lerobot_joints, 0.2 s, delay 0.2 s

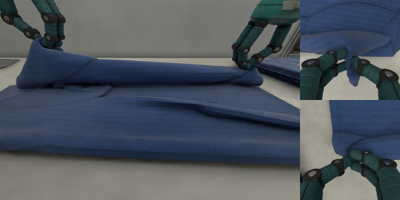R joints 86 81 -54 120 84 -87 -30, 480 -261 861, 15 0 -99, 0 100 0, 0, tips 0 -5 142, 12 7 144, -12 7 144. L joints 100 81 -59 122 -84 92 155, 451 227 916, 7 -1 -100, 1 100 -1, 0, tips 0 8 143, 12 -9 145, -12 -8 145. Torso joints 385. Base. Head 0 32. Camera 185 0 931, 85 0 -53, 0 -100 0
{"right_j1.pos": 86.1, "right_j2.pos": 81.3, "right_j3.pos": -53.7, "right_j4.pos": 120.3, "right_j5.pos": 84.3, "right_j6.pos": -86.8, "right_j7.pos": -29.8, "right_grip.pos": 0, "right_thumb_x.pos": 0.0, "right_thumb_y.pos": -5.3, "right_thumb_z.pos": 142.3, "right_index_x.pos": 11.5, "right_index_y.pos": 6.9, "right_index_z.pos": 144.4, "right_middle_x.pos": -11.5, "right_middle_y.pos": 6.9, "right_middle_z.pos": 144.1, "left_j1.pos": 100.3, "left_j2.pos": 80.7, "left_j3.pos": -59.4, "left_j4.pos": 121.6, "left_j5.pos": -83.5, "left_j6.pos": 91.9, "left_j7.pos": 154.8, "left_grip.pos": 0, "left_thumb_x.pos": 0.0, "left_thumb_y.pos": 7.6, "left_thumb_z.pos": 142.9, "left_index_x.pos": 11.5, "left_index_y.pos": -9.3, "left_index_z.pos": 144.8, "left_middle_x.pos": -11.5, "left_middle_y.pos": -8.4, "left_middle_z.pos": 144.7, "t1.pos": 385.3, "forward.pos": 0.0, "left.pos": 0.0, "turn_left.pos": 0.0, "pan.pos": -0.1, "tilt.pos": 32.1}

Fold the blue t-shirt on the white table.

{"right_j1.pos": 86.3, "right_j2.pos": 82.4, "right_j3.pos": -52.6, "right_j4.pos": 121.9, "right_j5.pos": 80.6, "right_j6.pos": -84.9, "right_j7.pos": -28.7, "right_grip.pos": 0, "right_thumb_x.pos": 0.0, "right_thumb_y.pos": 17.5, "right_thumb_z.pos": 128.1, "right_index_x.pos": 11.5, "right_index_y.pos": -12.9, "right_index_z.pos": 134.2, "right_middle_x.pos": -11.5, "right_middle_y.pos": -11.9, "right_middle_z.pos": 134.2, "left_j1.pos": 105.0, "left_j2.pos": 78.1, "left_j3.pos": -60.3, "left_j4.pos": 114.2, "left_j5.pos": -84.1, "left_j6.pos": 93.7, "left_j7.pos": 150.8, "left_grip.pos": 0, "left_thumb_x.pos": 0.0, "left_thumb_y.pos": -17.0, "left_thumb_z.pos": 127.2, "left_index_x.pos": 11.5, "left_index_y.pos": 11.1, "left_index_z.pos": 134.7, "left_middle_x.pos": -11.5, "left_middle_y.pos": 11.5, "left_middle_z.pos": 134.8, "t1.pos": 384.4, "forward.pos": -0.1, "left.pos": 0.0, "turn_left.pos": 0.0, "pan.pos": -0.1, "tilt.pos": 32.1}
